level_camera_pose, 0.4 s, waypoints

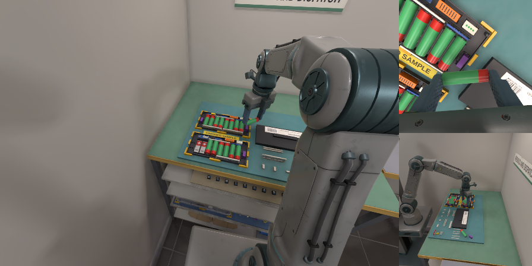R 212 436 505, -3 100 -2, 90 4 44, 64. Base. Camera 515, 0 72 70, 100 0 0
R553609376497600498590504544064 B500500500

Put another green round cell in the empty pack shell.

R525610365496600495563507578055
